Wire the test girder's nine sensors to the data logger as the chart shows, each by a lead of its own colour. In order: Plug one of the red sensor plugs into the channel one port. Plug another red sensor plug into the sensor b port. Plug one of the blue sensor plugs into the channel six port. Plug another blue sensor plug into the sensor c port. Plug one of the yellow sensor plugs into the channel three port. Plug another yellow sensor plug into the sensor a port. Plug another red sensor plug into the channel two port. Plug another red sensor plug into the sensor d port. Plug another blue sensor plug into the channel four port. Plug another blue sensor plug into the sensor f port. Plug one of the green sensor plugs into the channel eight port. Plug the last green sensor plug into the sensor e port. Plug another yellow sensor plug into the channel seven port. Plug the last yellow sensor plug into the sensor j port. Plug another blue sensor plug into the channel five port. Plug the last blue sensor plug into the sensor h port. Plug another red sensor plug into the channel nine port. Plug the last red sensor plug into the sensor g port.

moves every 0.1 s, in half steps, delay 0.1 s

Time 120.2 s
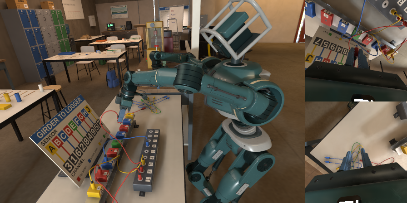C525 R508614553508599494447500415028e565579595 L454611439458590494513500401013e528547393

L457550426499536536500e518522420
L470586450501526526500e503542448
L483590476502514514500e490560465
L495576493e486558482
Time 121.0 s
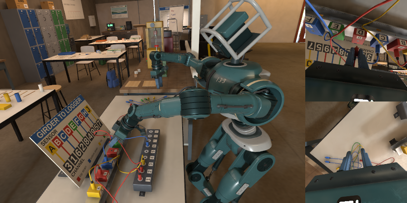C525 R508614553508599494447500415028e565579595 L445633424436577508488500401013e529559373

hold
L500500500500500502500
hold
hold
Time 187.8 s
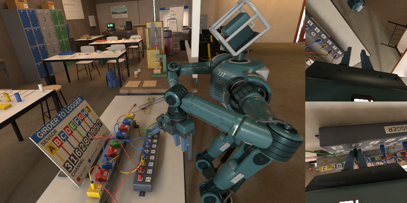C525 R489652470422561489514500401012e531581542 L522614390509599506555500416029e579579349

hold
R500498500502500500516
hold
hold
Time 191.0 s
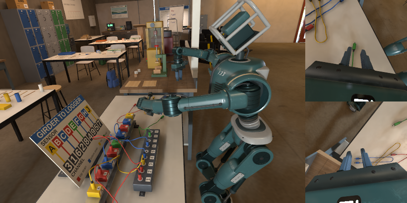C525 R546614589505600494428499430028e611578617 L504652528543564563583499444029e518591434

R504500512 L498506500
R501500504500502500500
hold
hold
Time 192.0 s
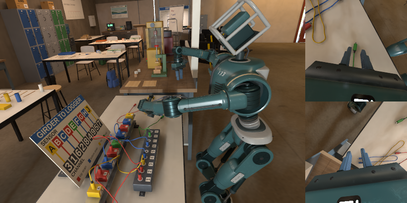C525 R547614591507599492427500432028e614579617 L505655530543564564583500444029e519594436

L521538534
L515538524
L508530513
L503520506
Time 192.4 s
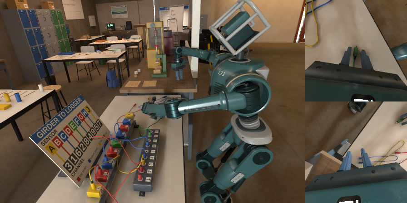C525 R547614591507599492427500432028e614579617 L509664537543564564583500445029e522599443

L500510502
L502504502
R500502500
hold
hold
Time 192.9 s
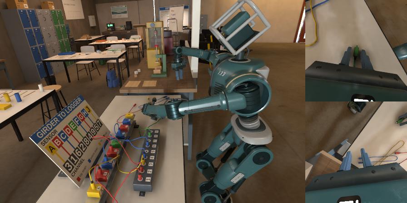C525 R547614591507599492427500432028e614579617 L509665538542564564583500445029e522601444

hold
L502506502500500500471
hold
hold
hold
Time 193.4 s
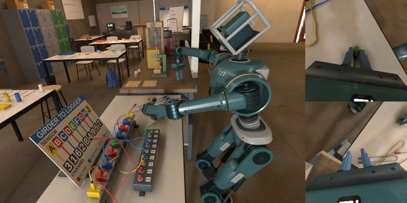C525 R547614591507600492427500432028e614579617 L509665538542564564583500445017e522601444

hold
hold
L498496498
L495478495
L490444483498500502500
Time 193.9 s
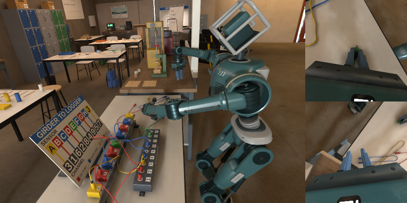C525 R547614591507599492427500432028e614579617 L509665538543564564583500445013e522601444

L482412468496502503500
L474394457493508505500
L469392452489514508500e487414482
L466396444484520512500
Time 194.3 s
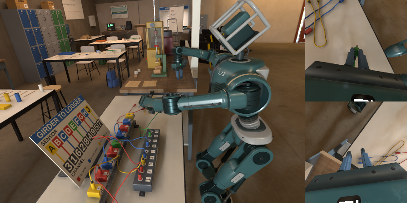C525 R547614591507599492427500432028e614579617 L506651533542566562583500444013e518588436

L463400438478526517500
L459408433475530522500
L453420426473532526500
L448436416472536532500
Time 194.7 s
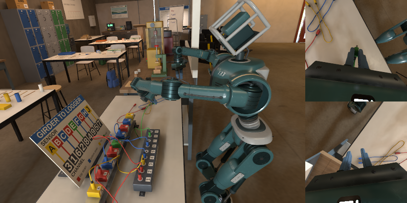C525 R547614591507599492427500432028e614579617 L497626518542580543571501429013e519570436

L445454411473540536500
L443470407475542540500e511450490
L438484403475542542500e513452474
L436490402480542545500e510456454
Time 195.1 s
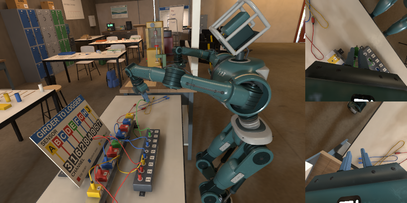C525 R547614591507599492427500432028e614579617 L487615502529594519551501414013e521558435

L436492404484542547500e513458436
L436490404488542546500
L436490404492540547500
L436490404497540549500
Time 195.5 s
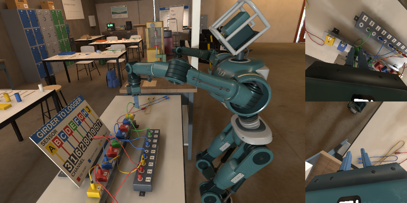C525 R547614591507599492427500432028e614579617 L471612477494600500516501401013e524549422

L436490404499540549500
L437492406503542548500e535502390
L437500406508542547500e537522388
L444528417510536541500e531544401
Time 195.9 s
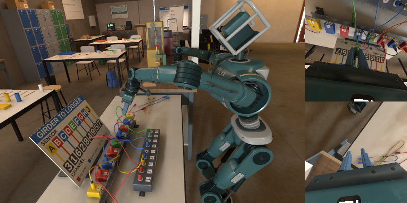C525 R547614591507599492427500432028e614579617 L457611456458591507484500401013e530547399

L457572437510528531500e516568425
L473592461507518519500e504574453
L488584484503506510500e494556483
L497560496
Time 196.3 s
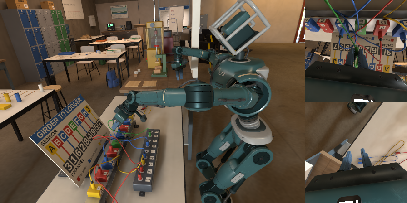C525 R547614591507599492427500432028e614579617 L448624442442578524463500407013e534560382

L500532500
L500514500
hold
hold
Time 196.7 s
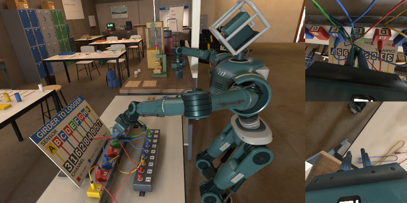C525 R547614591507599492427500432028e614579617 L447632441440577524463500407013e533565382

hold
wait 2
L500510500
L500518500
L500518500
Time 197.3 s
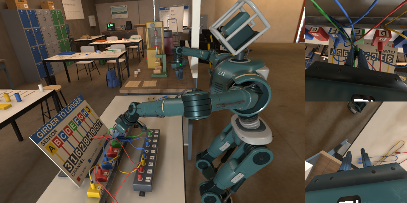C525 R547614591507599492427500432028e614579617 L447634441441577524463500407013e533565382

L500512500
L500512500
L500516500
L502522502
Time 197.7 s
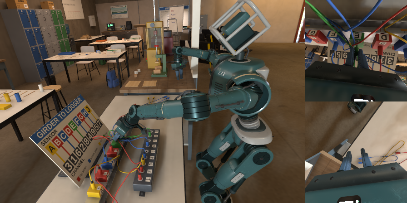C525 R547614591507599492427500432028e614579617 L447637441440577524463500407013e532567382

L502528500
L502530500
L504532499
L504532499
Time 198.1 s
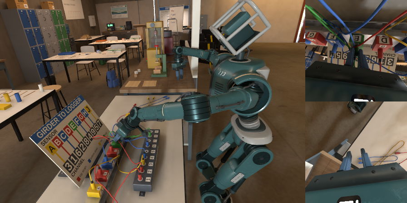C525 R548614591506600492427499432028e614579617 L447639441439575524463500407013e532568382

hold
hold
hold
L500516500
L498508500
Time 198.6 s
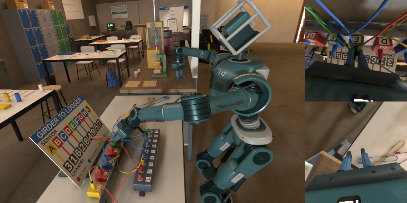C525 R548614591506600492427500432028e614579617 L447639441439575524463500407013e532569382

L498502500
L498498500
hold
hold
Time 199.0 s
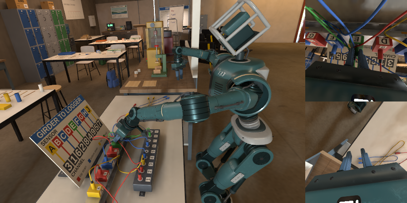C525 R547614591507599492427500432028e614579617 L447639441441577524463500407013e531568382

hold
L498496500500500502516
hold
L500498500
hold
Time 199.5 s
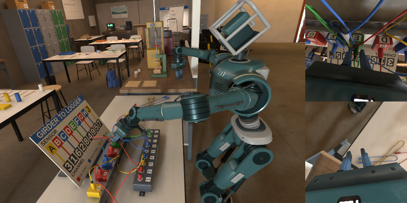C525 R547614591507599492427500432028e614579617 L447638442440577524463500407022e532568382

R498500500500498498500 L502498500
R492504503497490496500 L510484497
R483510506495476495500 L519464491
R467518513490458489500 L528432486
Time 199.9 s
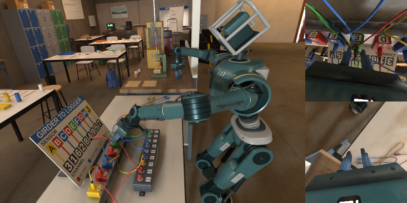C525 R546615592509599492431500428028e612579617 L449636441440576524463500407029e532567381

R454524518488442484500e431472495 L538406483500500498500e540456466
R448528521489432479500e414468490 L541398478497494494500e543450472
R446526521491430479500 L545404472494488489500
R444528522495430476500 L564438455493476479500
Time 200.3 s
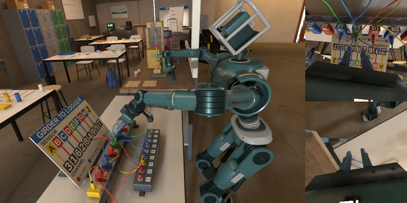C525 R536620596526596492470500405028e598574616 L457616437441578521466500406029e541559375

R443528524499430476500 L586474438494466471500
R442528522501428478500 L595498430494460469500
R442528522505428477500 L597506428495460466500e540512464
R442528522509428477500 L597508428499460466500
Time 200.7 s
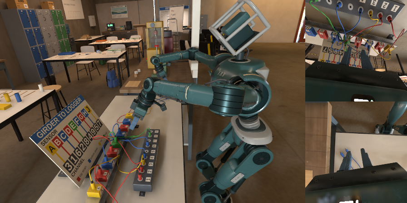C525 R525625600542591506516499401028e576571609 L473610425453588507487500401029e550555368

R440528522511428478500e427500451 L597508428501460466500
R440528522514428482500e439502456 L597508430503460465500
R438526523516428484500e452504460 L597508430505460465500
R438528521518428485500e463506467 L597508430507460465500
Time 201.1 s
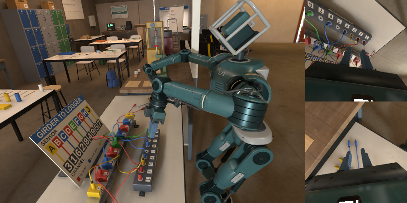C525 R510632605543580542570499428028e560572599 L497612408479598497520501402029e560560359

R438530521521428489500e472508476 L597508430510460466500
R440542522521430491500e481510482 L592508435510462468500
R444554522521436493500 L581506443510466472500
R464564517514456498500 L553504462507476481500
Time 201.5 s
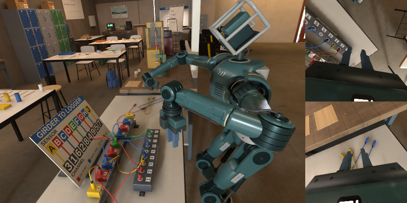C525 R497640610520568570596499473028e553573592 L517613394502600502547501412029e574572351

R484562512506478501500 L528502480505488489500
R495544509e501532504
R499522504e505526503
hold
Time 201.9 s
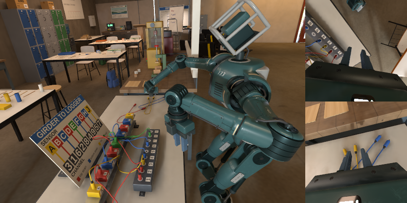C525 R493651612510564576599499488028e551580591 L522614390508599506554500416029e580578349

hold
hold
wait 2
R501506508
R500514518500502500500
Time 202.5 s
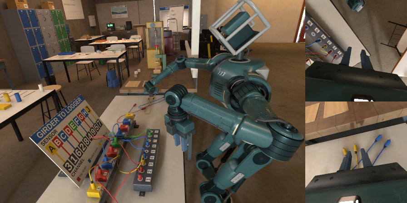C525 R493652613509564576599500488028e552582592 L522614390509599505554500416029e579578349

R500526532500504500500
R499536540500504500500
R501540538500504500500
R502538528500504500500
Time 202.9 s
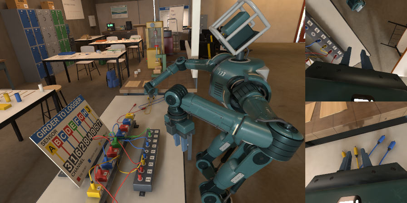C525 R493657619511564576599500485028e552585591 L522614390509599505554500416029e579578349

R500530514
R499520504
R500510502
hold
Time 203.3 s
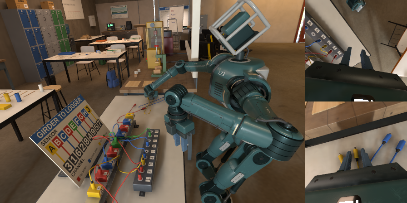C525 R493664623513564575599500483028e551590590 L522614390509599505554500416029e579578349

L500500500
hold
hold
R500504502500500500472
hold
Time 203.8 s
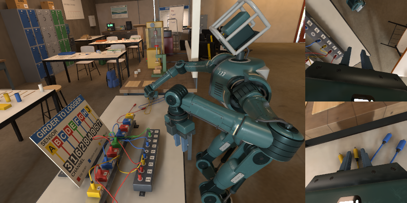C525 R493664623512564576599500484028e551590590 L523614390509599505554500416029e580578349

hold
hold
R504502499
R504488497
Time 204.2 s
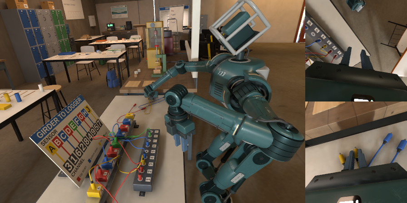C525 R493664623512564576599501484012e551590590 L523614390509599505554500416029e580578349

R501468496
R497434492
R496410486498502500500e508446515
R496398482492504501500e512438514
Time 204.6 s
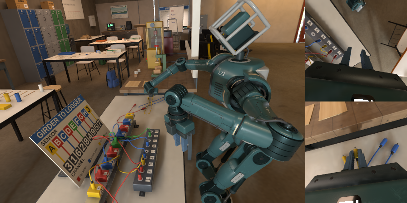C525 R493654622512564575599500484012e552586592 L522614390509599505554500416029e580578349

R498396482488508502500
R498398482482512502500
R497402478475516506500
R499404478467520509500
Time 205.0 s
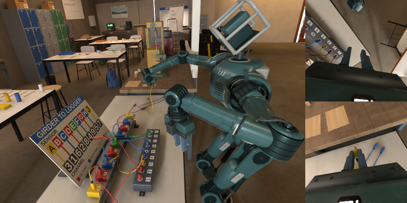C525 R493631617516573567597500477012e556573595 L522614390509599505554500416029e580577349

R499408476461524511500
R497410476458526516500
R497412476458528518500e510462497
R498412474458528520500
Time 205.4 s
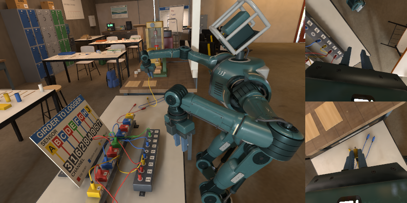C525 R492613613517589543593500462012e558566596 L522614390509599505554500416029e580578349

R498410472461526522500 L500500500
R498412474461526524500
R496414474461526526500
R496412474463526527500
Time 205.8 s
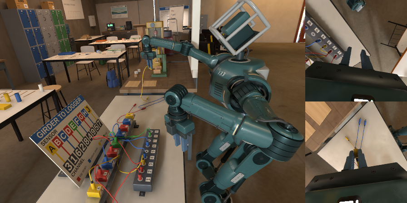C525 R492590606504600506582500442012e561559596 L522614390509599505554500416029e580578349

R496412474466526529500
R494412475468528533500
R494412475468528535500e539484521
R494410473468526535500e541486521
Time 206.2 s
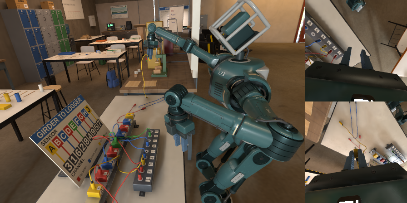C525 R491573601483597484570500428012e566555599 L523614390509599505554500416029e580578349

R494410473471526536500e541494523
R494410473475526538500
R495410475475526540500
R492410473477526541500
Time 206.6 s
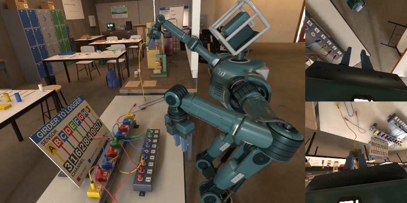C525 R490550594449581470552500414012e576553604 L523614390509599505554500416029e580578349

R493408475480526543500
R493408475482526543500
R493410475484524543500e534504514
R493424479489520538500
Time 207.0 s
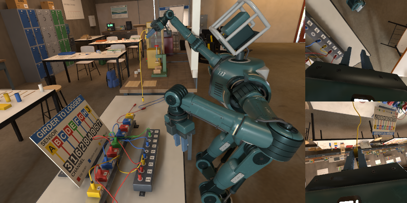C525 R489530588421555472534500406012e583555608 L523614390509599505554500416029e580578349

R496442484492516529500
R497466492494510517500
R499486496497504508500
R500496498
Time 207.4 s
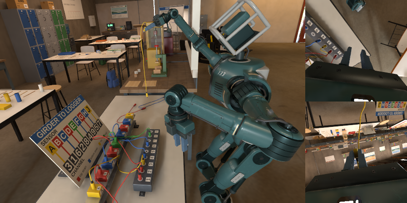C525 R488519585410538478524500403012e587555609 L523614390509599505554500416029e580578349

hold
hold
hold
hold
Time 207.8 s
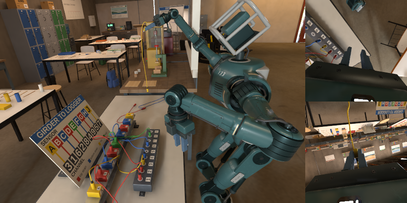C525 R488519585410537478524500403012e587555609 L523614390509599505554500416029e580578349

hold
hold
hold
hold
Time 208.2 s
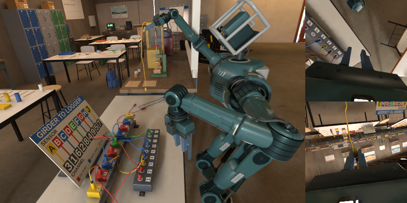C525 R488519585410537478524500403012e587555609 L523614390509599505554500416029e580578349

hold
hold
hold
hold
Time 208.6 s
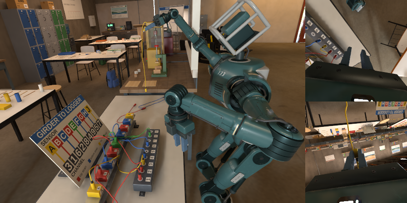C525 R488519585410537478524500403012e587555609 L523614390509599505554500416029e580578349

hold
hold
hold
hold
